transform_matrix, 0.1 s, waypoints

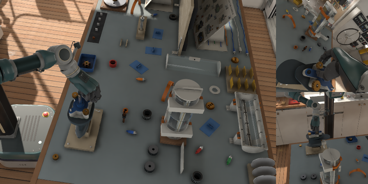R 499 -336 234, -4 -4 -100, 94 -34 -2, 26, tips 15 27 124, 24 68 126, 6 67 125, -10 40 66, -21 39 59. Camera 597 -1042 1163, 9 62 -78, 100 -3 9
matrix: 0.343 0.938 -0.036 0.499 0.938 -0.345 -0.039 -0.336 -0.049 -0.020 -0.999 0.234; gripper: 0.026; thumb: 0.015 0.027 0.124; index: 0.024 0.068 0.126; middle: 0.006 0.067 0.125; ring: -0.010 0.040 0.066; little: -0.021 0.039 0.059

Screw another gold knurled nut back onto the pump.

matrix: -0.018 0.998 -0.061 0.502 0.998 0.014 -0.064 -0.334 -0.063 -0.062 -0.996 0.234; gripper: 0.025; thumb: 0.016 0.027 0.125; index: 0.024 0.066 0.125; little: -0.021 0.038 0.057
